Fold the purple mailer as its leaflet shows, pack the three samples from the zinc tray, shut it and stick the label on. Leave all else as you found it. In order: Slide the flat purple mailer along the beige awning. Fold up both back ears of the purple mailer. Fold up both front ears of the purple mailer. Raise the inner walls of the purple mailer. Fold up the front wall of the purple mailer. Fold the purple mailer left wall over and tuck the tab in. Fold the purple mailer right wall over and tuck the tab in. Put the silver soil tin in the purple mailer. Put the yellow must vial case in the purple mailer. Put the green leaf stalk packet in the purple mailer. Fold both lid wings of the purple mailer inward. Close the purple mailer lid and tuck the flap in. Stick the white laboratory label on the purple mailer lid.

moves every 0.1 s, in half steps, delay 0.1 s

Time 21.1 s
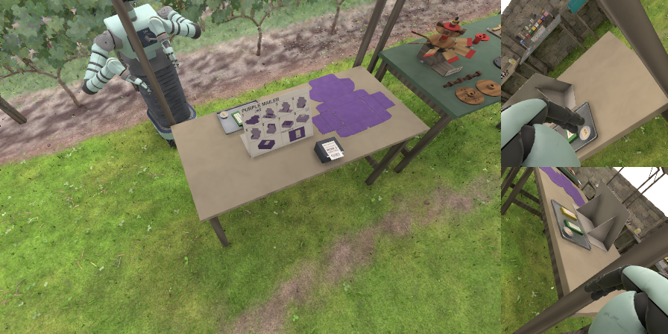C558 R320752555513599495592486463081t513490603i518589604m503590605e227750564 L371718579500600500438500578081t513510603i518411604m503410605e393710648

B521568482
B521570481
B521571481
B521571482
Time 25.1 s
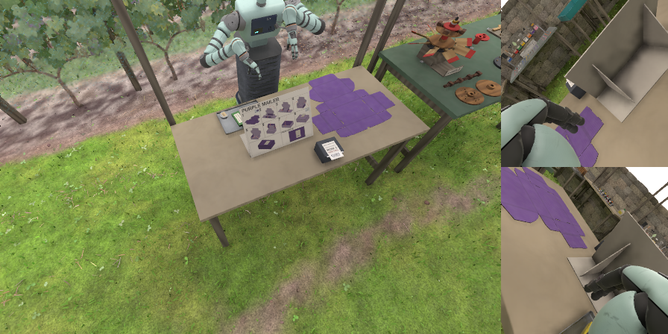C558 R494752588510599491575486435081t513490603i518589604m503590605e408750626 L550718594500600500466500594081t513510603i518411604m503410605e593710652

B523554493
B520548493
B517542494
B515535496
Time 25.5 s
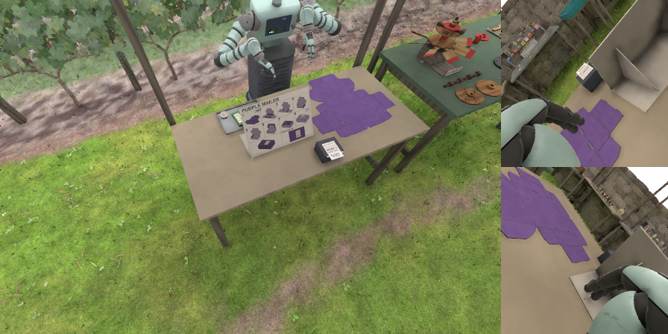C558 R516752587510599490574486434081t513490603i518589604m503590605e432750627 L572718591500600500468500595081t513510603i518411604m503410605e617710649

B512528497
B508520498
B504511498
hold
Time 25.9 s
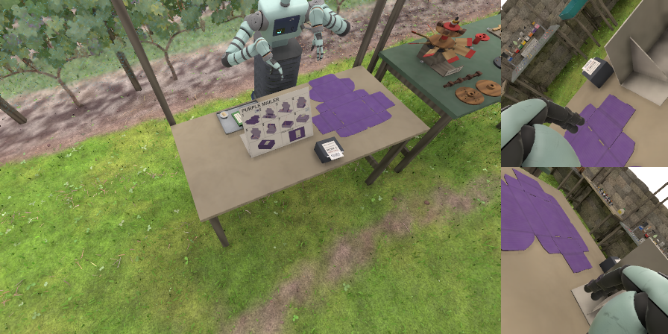C558 R527752586510599490573486433081t513490603i518589604m503590605e444749627 L583718590500600500469500595081t513510603i518411604m503410605e630710647

hold
hold
hold
hold
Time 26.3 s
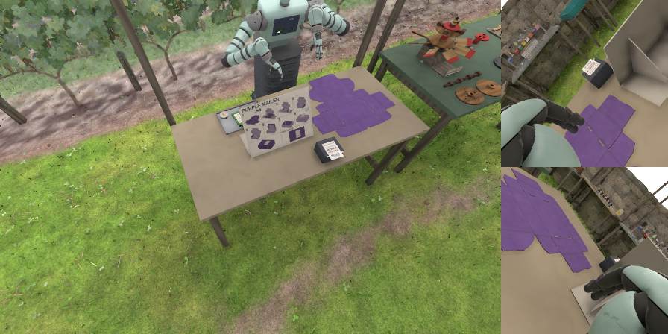C558 R526752586510599490573486433081t513490603i518589604m503590605e445749627 L582718590500600500469500595081t513510603i518411604m503410605e631710647

hold
hold
hold
hold
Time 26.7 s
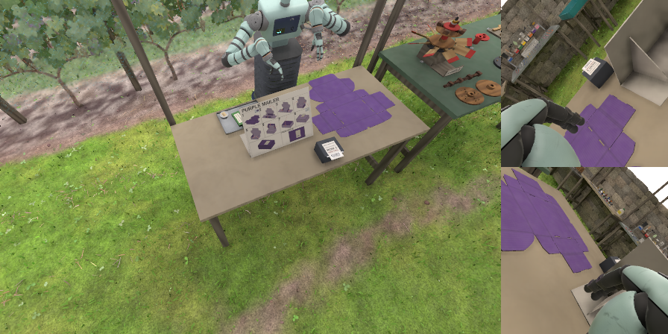C558 R526752586510599490573486433081t513490603i518589604m503590605e445750627 L582718590500600500469500595081t513510603i518411604m503410605e631710647

Lt509494502i500496498m500498500
Lt536473499i501487494m500491498
Lt550447486i503474484m500481495
Lt540427469i504473481m500471488
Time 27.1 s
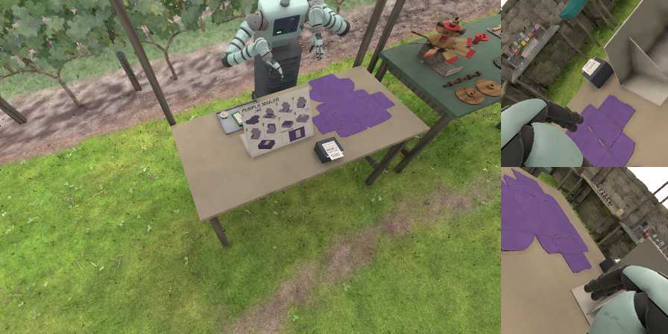C558 R526752586510599490573486433081t513490603i518589604m503590605e445750627 L582718590500600500469500595081t533499605i518405602m503406605e631710647

Lt505424459i504479482m500472486
Lt489447469i503488488m500483490
Lt483472482i501496495m500491492
Lt493490492i500498497
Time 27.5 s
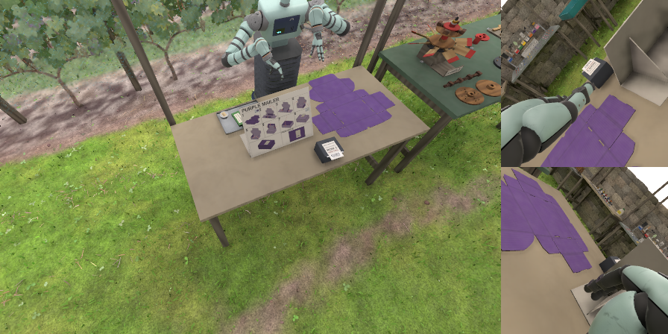C558 R526752586510599490573486433081t513490603i518589604m503590605e445750627 L582718590500600500469500595029t556419566i522381583m503376591e631710647

Lt493496499m500497496
Rt509506502i500504498m500502500 Lt495498500m500497497
Rt536527499i501513494m500509498
Rt550553486i503526484m500519495 Lt498499500
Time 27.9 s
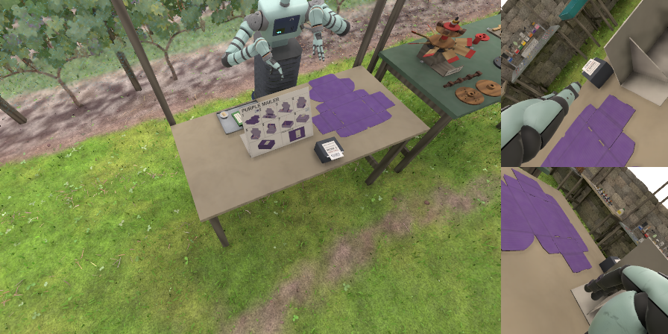C558 R526752586510599490573486433081t517492604i518590604m503591605e445750627 L582718590500600500469500595025t547413563i522380582m503371586e631710647

Rt541573469i504527481m500529488 Lm500500499
Rt505576459i504521482m500528486
Rt486554469i503512488m500516490 Lm500500499
Ri501504495m500509492
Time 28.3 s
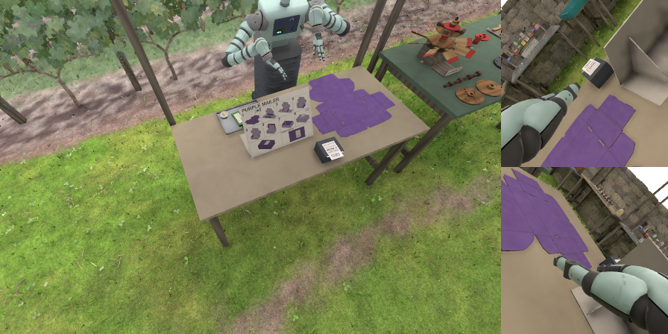C558 R526752586510599490573486433038t563569574i522617586m503622593e445750627 L582718590500600500469500595025t547413563i522380582m503371586e631710647

Rt490509495i500502497m500506493
Rt494503499m500505494 L503498503
R516502501 L518510506498504500500e518514508
R536512494m501500500 L537528508496508501500e539532518
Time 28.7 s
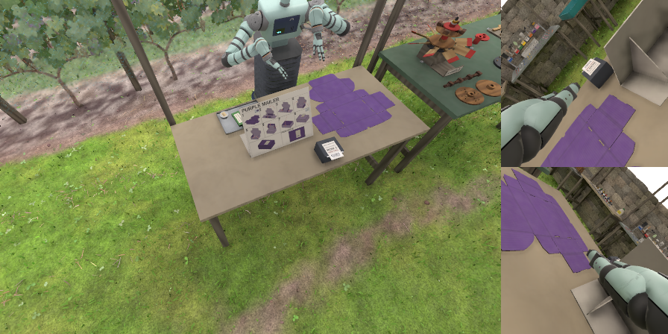C558 R526752586510599490573486433025t548586563i522620582m503627588e445750627 L582718590500600500470500595025t547413563i522380582m503371585e631710647

R559522489498502498500t499501499 L564550511494512501500e553570529
R577530488m501500500 L585568513494518499500e559604545
R587532485498502498500m500500499 L593578515494520499500e557614557
R586532483497504497500 L594578517492520500500e552610571
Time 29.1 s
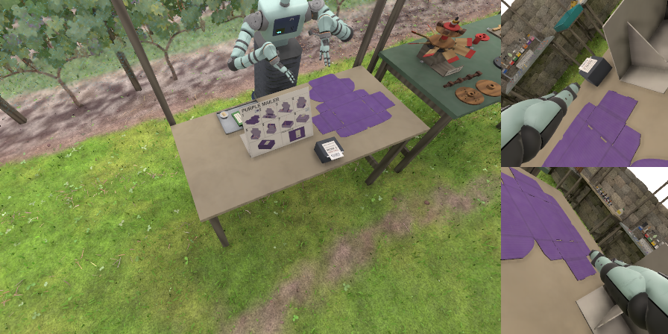C558 R540758583511599490572485432023t546587562i522620582m504625590e456754623 L597731592500600496481504598025t547413563i522380582m503371585e642724654

R584534484m500500499 L592578517492520500500e544602579
R585532486497502497500m500505494 L591576515491520498500e537590584
R585534486495502497500 L591578515491518498500e531578585
R584534484496504499500 L591580515494518499500e525566587
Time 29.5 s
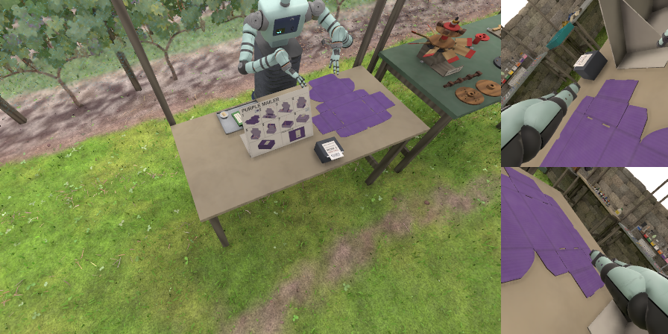C558 R559766579512599488570483431022t546587562i522620582m504624591e472760621 L618749595499599489496511599025t547413563i522380582m503371585e652746671

R584534484498504498500 L591580515494520499500e516556583
R584534484497502497500 L591578515491520498500
R582536482497502497500 L589578514491522498500
R578540483497504497500 L586578512491522498500
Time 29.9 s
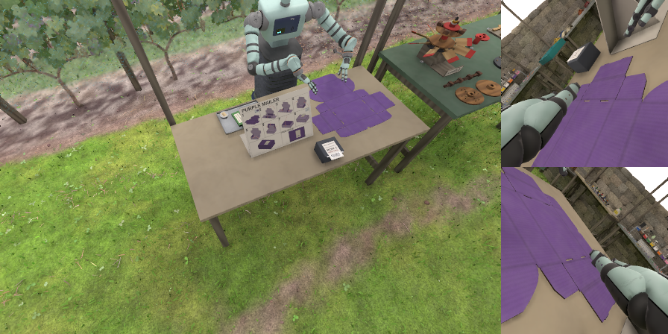C558 R578774575513598487569481430023t546587562i522620582m504626589e489762620 L638767598497599484511517598025t547413563i522380582m503371585e656759690

R559554487497502497500 L570582512492516500500
R533568493 L547590508496510499500
R512566497 L524582505e474534512
R500552500 L505562503
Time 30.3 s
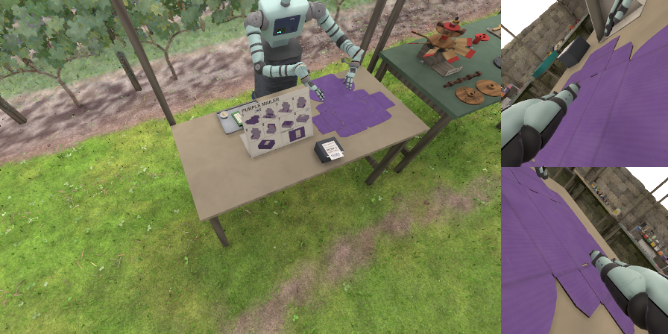C558 R590788573514598486568480429023t546587562i522620582m504626589e500763623 L652786600495598480521521596025t547413563i522380582m503371585e655765701

R496528501 L496536501
R497508503 L496512501
hold
hold
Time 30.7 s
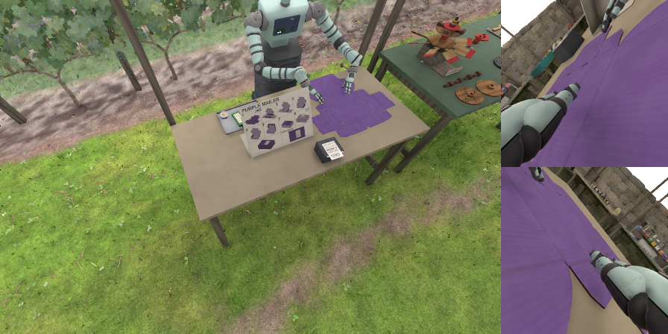C558 R590793573514598485568480429023t546587562i522620582m504626589e500765625 L652794600495598480521521596025t547413563i522380582m503371585e652769702

hold
hold
R496498501 L496494501
R494496499 L496490501
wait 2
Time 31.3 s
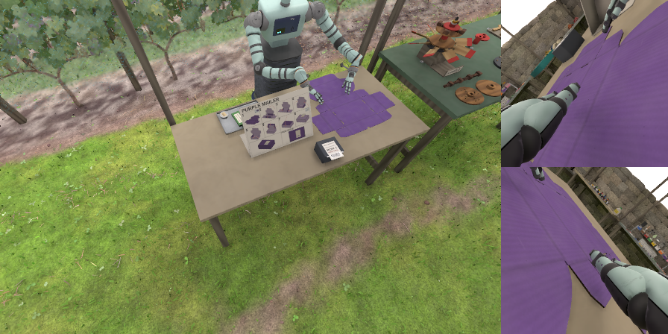C558 R590793573514598485568480429023t546587562i522620582m504626589e500765625 L652793600495598480521520596025t547413563i522380582m503371585e652769702

hold
Le486512493
Le460532484
L496496501e439542474
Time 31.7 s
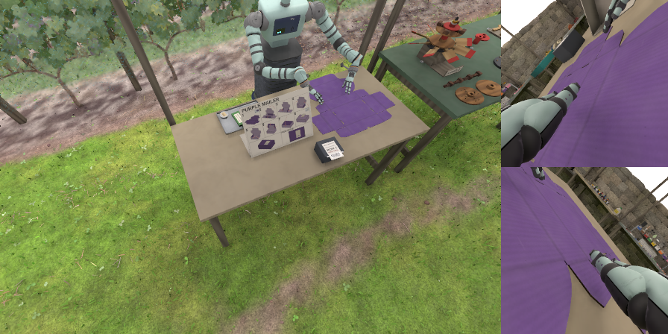C558 R590793573514598485568480429023t546587562i522620582m504626589e499765624 L652793600495598480521521596025t547413563i522380582m503371585e651770701

Le430540468
L497496503500500498500e426534463
Le428526458
Le448516466
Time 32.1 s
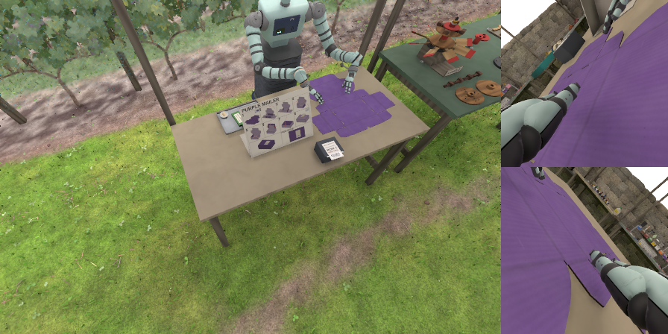C558 R589793573514598485568480429023t546587562i522620582m504626589e499765624 L652793600495598479521521595025t547413563i522380582m503371585e637779695

L498498500
hold
hold
hold
R500510500 L498508502
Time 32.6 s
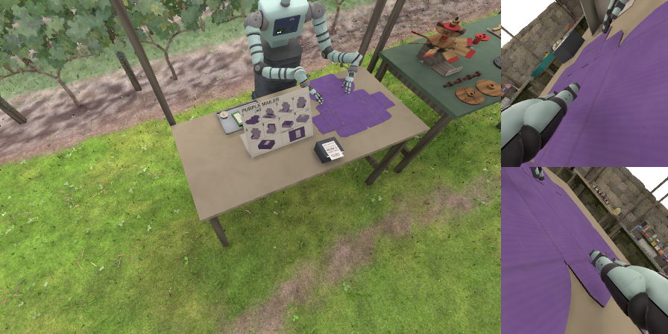C558 R590793573514598485568480429023t546587562i522620582m504626589e499765624 L652793600496598480521521595025t547413563i522380582m503371585e630781691

R502524500 L500522500
R502530502500502500500 L500528500
R502528500 L500528502
R502522500 L500522502500498500500
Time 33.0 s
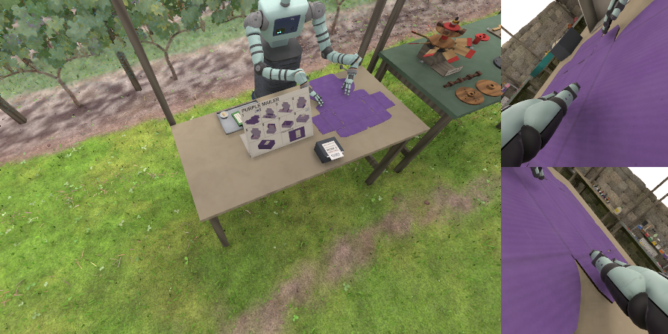C558 R590798573514598485567480429023t546587562i522620582m504626589e500766626 L652797600496598480521521595025t547413563i522380582m503371585e630782692

R500516502 L500516500
R498512502500500500500 L500508500
hold
Rm500497503 Lm501501502
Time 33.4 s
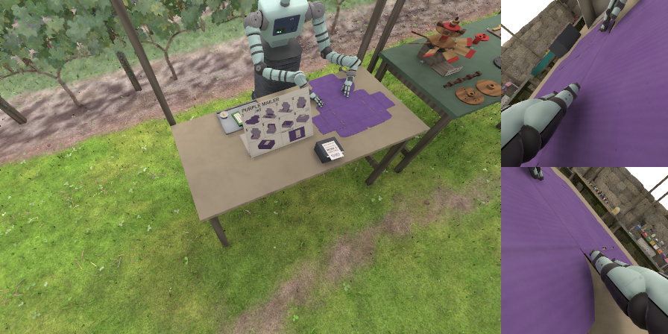C558 R591801573515598484567478429025t546587562i522621581m503630585e501767627 L653801600496598479521521596026t547413563i522379581m503370584e629782693

Rm500499500
Ri501500501m501496503 L498500502
R491504508503496503500m501498500 L496500509502504500500m500503504
R483504518503492503500m501496503 L494500518502508500500i501501501
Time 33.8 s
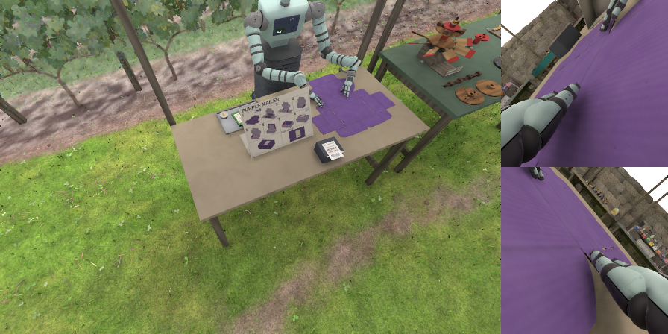C558 R591802573515597483567477429026t546587562i522621581m503630584e501768627 L653801600496598479520522595026t547413563i522379581m504369583e629783693

R471502535504484501500i501500500m501496502 L489500535502514500500m501504505
R458500550504478501500i500498502m501498501 L485500552502522500500e502508530
R449500560503472503500m501497501 L481500563502526500500i501502502m502505506
R444502565501470504500m501497503e422498498 L480502568502528500500
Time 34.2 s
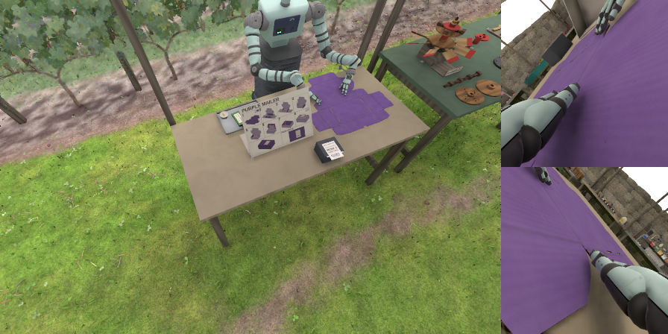C558 R585802579517597486574478436026t546587562i523622580m503631582e492770628 L651802607494598479530522593027t547413563i523379580m502369583e629784698

R443504568502468502500m501497504e418492499 L478504568504530499500i500502503m502505506
R442504566504468501500i500498502m501497504 L478504568504530499500m502505506
R444504565503468503500i500499501 L480506570504530499500m503506506
R445504567503468503500i500498502m502497505 L480506570504530499500
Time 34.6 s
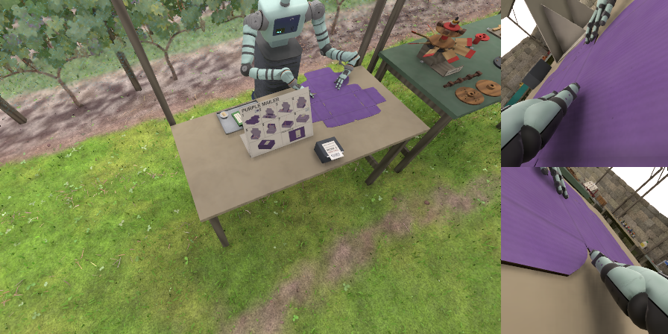C558 R573802593520597489586477455026t546587562i523621581m503630582e474770629 L646802621490597480548522585027t547413563i523378580m502369583e631786709

R443504568503468503500i500498501m502496505 L480506568504530499500i500503504m503507507e513498542
R442506566503468503500i500497502 L479506562504530499500e512496536
R442506555503470505500i500498500m502496505 L470506549504526499500m504506507e507498531
R439506542503476505500i500497501m502496506 L461506537503518497500i500505506e495502526
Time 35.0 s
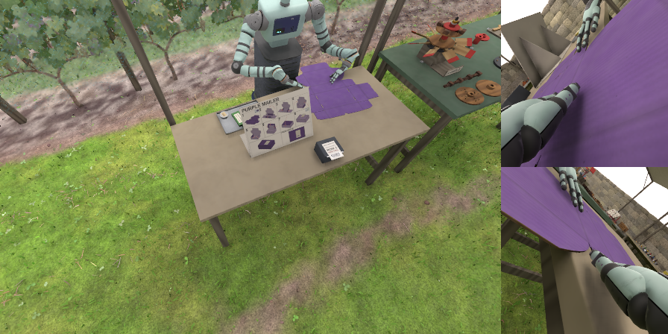C558 R561802607522597493594477476026t546587562i523621581m503630583e458765631 L641802635485597482565523572027t547413563i522378579m503369582e633785719

R436506518503486503500i500498500 L452506514i500506506m504507507e486508511
R438504499i500497500m502495506 L450506494505504497500m504507508e480510494
R450502488i499497502m501493508 L459506490m504507508
R465502489i499497503m500492509 L470506492i500504504m504510511
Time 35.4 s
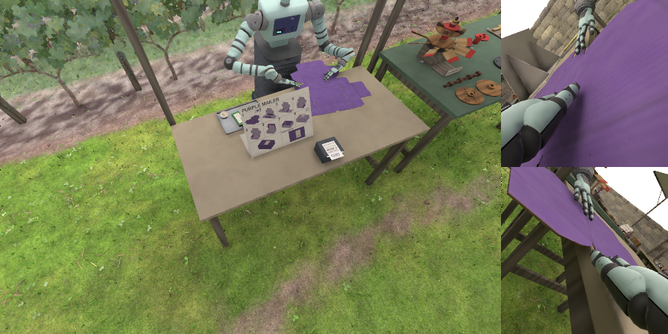C558 R549802611523597496596477486027t546587562i523621578m505632582e446758632 L632802638483597483570524568026t547413563i523379580m503369583e630787722

R480504494 L483506496m504510510
Ri499498504m498492509 Li500504505m504508509
R496504499501502506500m498492510 Lm504509509
Rm497491510
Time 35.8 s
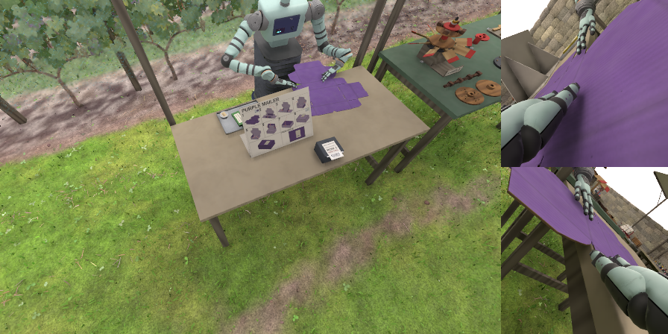C558 R545802610523597497596477487026t546587562i523621579m506632582e443755632 L628802637483597483570524567026t547413563i523379581m504370584e629788722

R496504499i498497504m497490511 Lm503509510
Ri498497504m497491510 Li499504504m503509510 B500499500
Ri498497504m496490511 Li499503503 B497493500
Ri498497504 L496508499m503510510 B493484500
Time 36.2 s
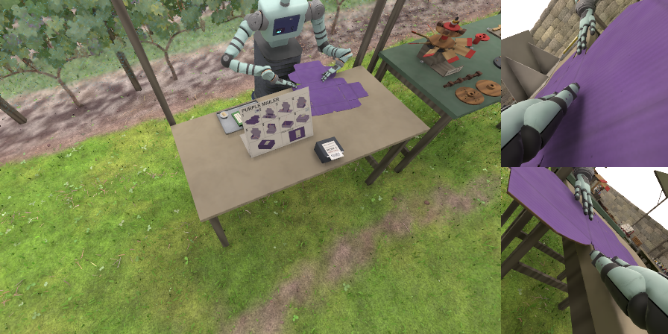C558 R545802610522597496596477487026t546587562i523621580m506631583e443755632 L628802637483597483570525567026t547413563i523379581m504370584e628788722

Ri499496505m496489512 Li500504504 B492480500
B495487500
Ri500497504 Lm504511511
R506506499501500506500i500496505m498489511 Li500504504
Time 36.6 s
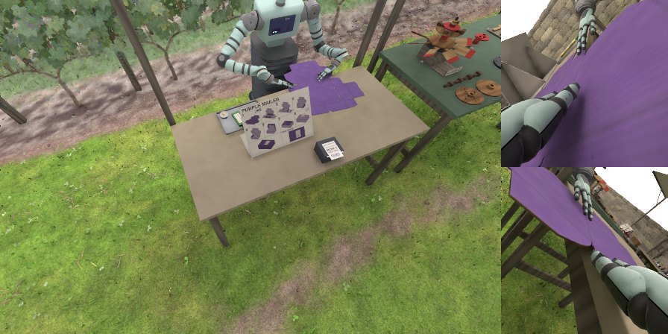C558 R536802610523597496596477486026t546587562i521621581m503631584e435755633 L620802638483597483570524568025t547413563i522380582m503371585e621788722

Ri500496505
Ri501497504 L502508502505500495500m501512512
Rm499489510 L500506502
Rm499488510 Li498505506m500513513
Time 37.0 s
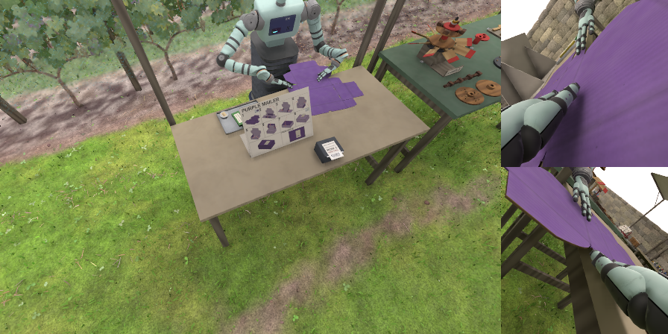C558 R537802610524597496596476486025t546587562i521620582m503629585e435755633 L621802637483597483570524567026t547413563i524379581m506370584e621788722

Ri501495505m500488511 Li497505506m499513512
Ri501497502 Li497505505
Ri501495505 Li497504505m499513513
R502498500500500500500i502498502 L502498500500500500500m498513513
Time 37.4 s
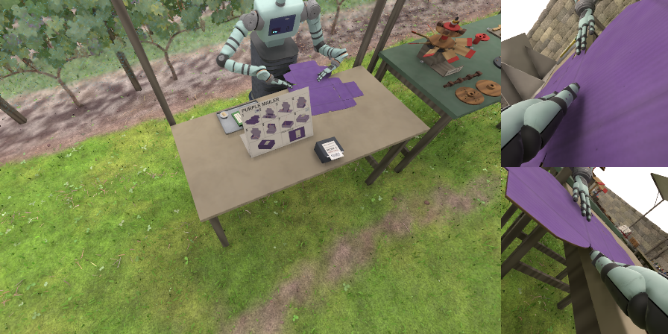C558 R537802610524597496596476486024t546587562i522619583m503628586e435755633 L621802637483597483570524567025t547413563i523380582m506370584e621788722

R502482500i502498502m500488511 L502480500
R500464502 L502458502i498505505m498512511
R507440494500502502500i500502497 L522434489500500500500i500499499m498508506
R519420486499506496500i499503497m500504497 L547416471497500505500i501498497m499496497e562464456
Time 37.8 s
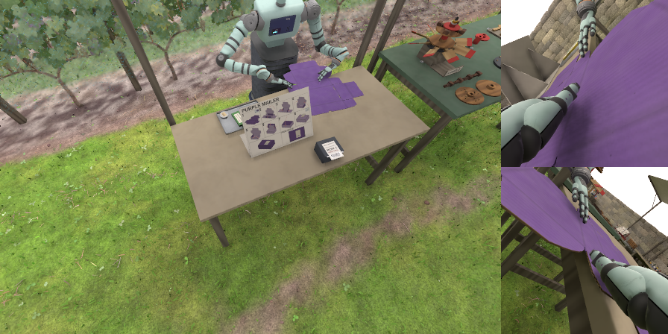C558 R538798610525597496596475486018t546587562i523617585m503619595e434753633 L621798637482597482570525567018t547413563i521384586m504381595e624787722

R535416472498510490500m500509492 L570418456494500510500m500490490e561458442
R549424461497514486500m500510491 L583430447490500510500i501498497m500489490e556454437
R547440461497514486500m500507493 L577444451490498510500i501497497e545458441
R538452469497512488500 L563454462493498508500m500497496e533464452
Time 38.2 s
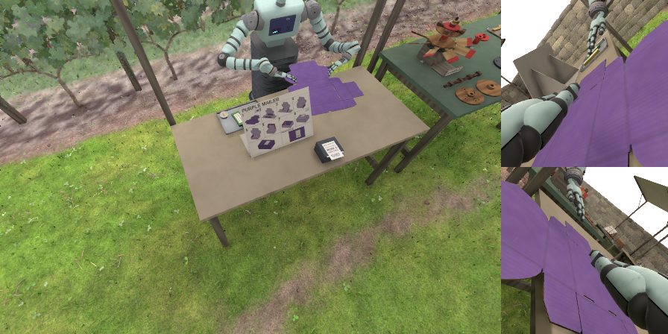C558 R545781603531595493593468480023t546587562i523620582m503625589e439750627 L635781628476595478568532565022t547413563i522382584m503374589e638778711

R523468483498508492500 L538470477495500503500m500499498
L513486493
Lm500499499
Li500500499
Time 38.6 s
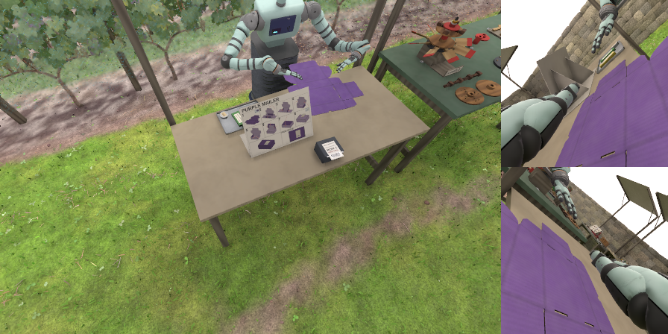C558 R551774599535593490589463475024t546588562i523620582m503629586e443751625 L644775622473593474567538564025t546413562i522379581m503371585e643772705

L498500502500498500500
Li500501500
Li501500500
R500500502 L498496500i500500501
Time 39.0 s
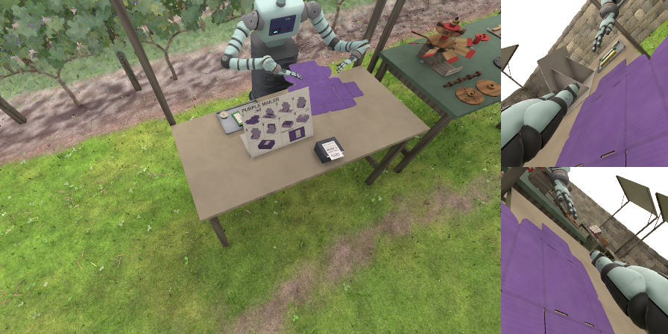C558 R551775599536593490589463475024t546588562i523620582m503629586e443751625 L644775622473593474566538565025t546413562i522380581m503371585e643773705

hold
hold
L498498502
Lt505503501i500502502m500501501
Lt518521512i498510510m500508507
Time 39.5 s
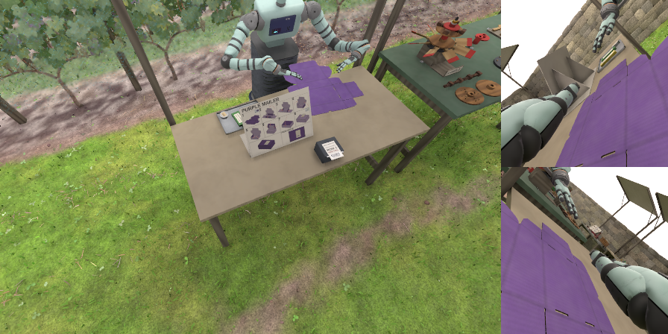C558 R551775599536593490589463475024t546588562i523620582m503629586e443751625 L644775622473593474566538565025t546413562i522379582m503371585e643772705

Lt517546528i497517515m500519514
Lt495569539i496524518m500530517
Lt457579532i497523514m500526512
Lt453560518m500520507
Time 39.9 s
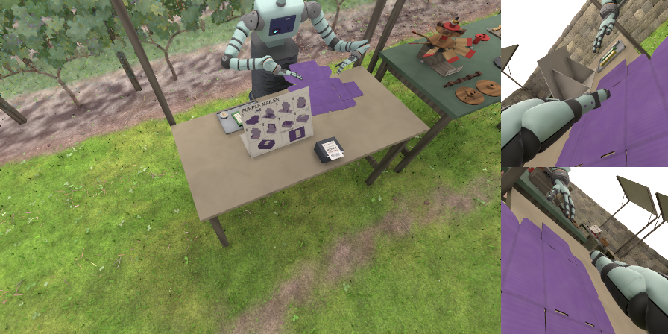C558 R551775599536593490589463475024t546588562i523620582m503629586e443751625 L644775622473593474566538565045t564448586i520394596m503388598e643773705

Li499509504m500512503
Lt485517498
hold
Rt505497502i499498503m500500501 Lt494504499m500502500
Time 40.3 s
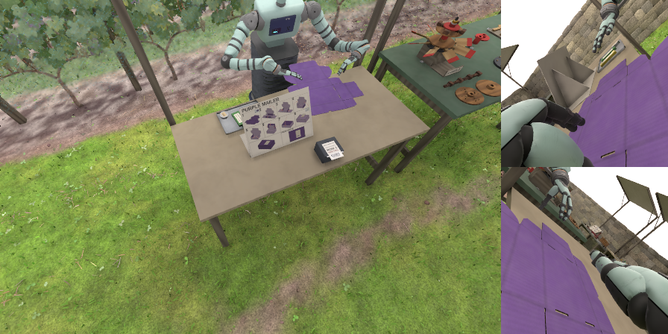C558 R551775599536593490589463475024t546588562i523620582m503629586e443751625 L644775622473593474566538565081t519507604i518412604m503409605e643773705

Rt518479513i498490510m500493507 Lm500501500
Rt517454528i497482516m500481514
Rt495431538i496474518m500467517
Rt457421531i497481512m500468512
